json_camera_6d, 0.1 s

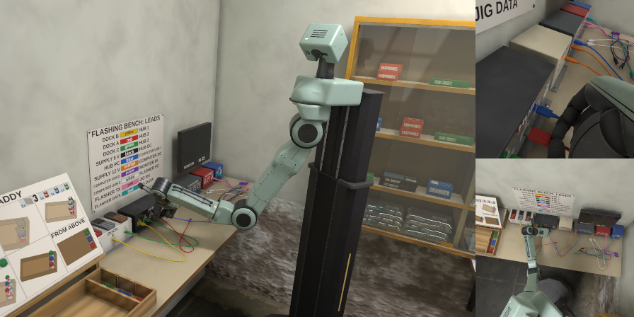R -356 274 1588, -40 84 37, 42 -19 89, 0, tips 22 50 128, 25 68 130, 8 53 80, -13 50 71. Base. Camera 817, 7 -95 -31
{"arm": {"position": [-0.356, 0.274, 1.588], "rotation": [-0.813, -0.514, 0.272, 0.419, -0.192, 0.888], "gripper": 0.000, "thumb": [0.022, 0.050, 0.128], "index": [0.025, 0.068, 0.130], "middle": [0.008, 0.053, 0.080], "ring": [-0.013, 0.050, 0.071]}, "base": [0.000, 0.000, 0.000]}

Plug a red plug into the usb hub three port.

{"arm": {"position": [-0.362, 0.272, 1.589], "rotation": [-0.818, -0.512, 0.262, 0.412, -0.202, 0.889], "gripper": 0.000, "thumb": [0.023, 0.058, 0.124], "index": [0.026, 0.060, 0.126], "middle": [0.008, 0.054, 0.077], "ring": [-0.013, 0.051, 0.070]}, "base": [0.000, 0.000, 0.000]}
